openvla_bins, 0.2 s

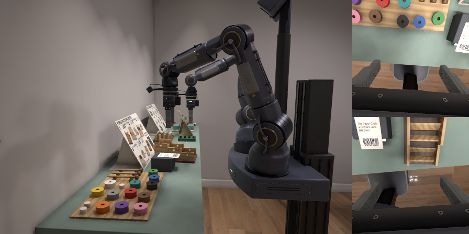R 89 13 1359, 0 99 13, 9 -13 99, 110. L -23 24 1011, 1 99 13, 9 -13 99, 110. Base. Camera 444, 0 -99 -13

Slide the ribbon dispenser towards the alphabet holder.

119 139 130 128 130 128 162 128 128 128 128 128 128 255 128 128 128
